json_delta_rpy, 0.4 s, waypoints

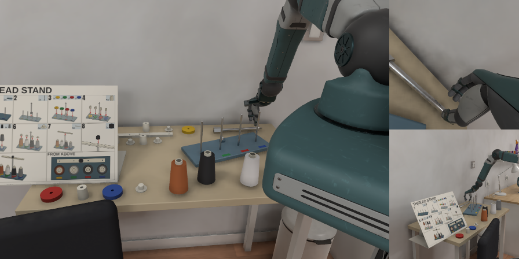R 470 -519 831, 0 -15 -99, 70 -71 11, 28, tips 15 26 124, 24 69 126, 7 68 125. Base. Camera 22 497 1309, 54 -72 -44, -79 -61 3

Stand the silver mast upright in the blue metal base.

{"arm": {"position": {"x": 0.5, "y": -1.2, "z": -36.1}, "thumb": {"thumb_x": -0.2, "thumb_y": 0.0, "thumb_z": -0.1}, "index": {"index_x": 0.0, "index_y": -0.1, "index_z": 0.0}, "middle": {"middle_x": 0.0, "middle_y": 0.2, "middle_z": 0.1}}}
